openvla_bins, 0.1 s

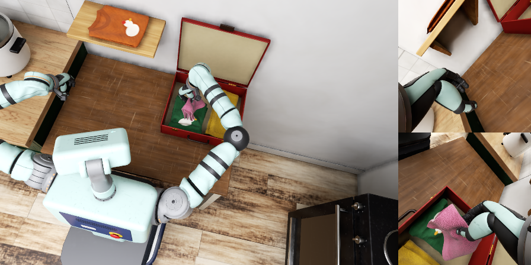R -42 -143 1181, 27 47 84, -92 -13 37, 4, tips 12 31 104, 17 47 105, 4 48 105. L -538 -181 1086, -12 38 92, -23 89 -40, 32, tips 13 -17 104, 18 -62 105, 3 -61 105. Base. Camera 2036, 12 -38 -92

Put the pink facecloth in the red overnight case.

135 131 132 128 129 128 0 128 128 128 128 128 128 128 128 128 128 128 128 128 128 128 101 128 128 128 128 128 128 128 128 128 128 128 128
